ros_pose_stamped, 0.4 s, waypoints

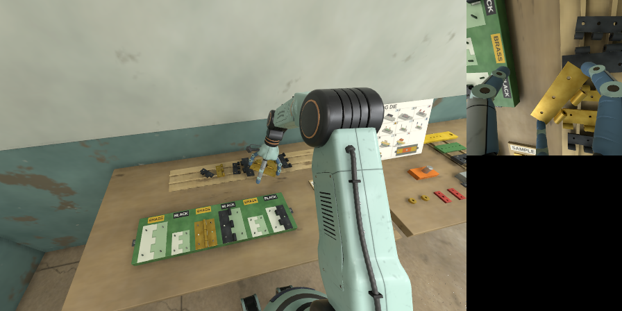R 502 -36 928, -19 20 -96, 79 -55 -27, 130, tips 0 -70 150, 68 32 146, -68 31 146. Base. Head -12 46. Camera 51 194 1538, 68 -14 -72, -20 -98 0
pose: {position: {x: 0.5016, y: -0.0364, z: 0.9284}, orientation: {x: -0.878, y: -0.458, z: 0.040, w: 0.132}}
gripper: {position: 0.1303}
thumb: {thumb_x: 0.0000, thumb_y: -0.0704, thumb_z: 0.1502}
index: {index_x: 0.0676, index_y: 0.0316, index_z: 0.1459}
middle: {middle_x: -0.0676, middle_y: 0.0312, middle_z: 0.1461}
base: {forward: 0.0000, left: 0.0000, turn_left: 0.000}
head: {pan: -0.201, tilt: 0.800}

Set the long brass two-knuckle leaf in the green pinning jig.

pose: {position: {x: 0.4514, y: 0.0762, z: 0.9279}, orientation: {x: -0.650, y: -0.749, z: 0.050, w: 0.117}}
gripper: {position: 0.1154}
thumb: {thumb_x: 0.0000, thumb_y: -0.0710, thumb_z: 0.1494}
index: {index_x: 0.0474, index_y: 0.0274, index_z: 0.1488}
middle: {middle_x: -0.0473, middle_y: 0.0271, middle_z: 0.1490}
base: {forward: -0.0002, left: 0.0001, turn_left: 0.000}
head: {pan: -0.200, tilt: 0.799}
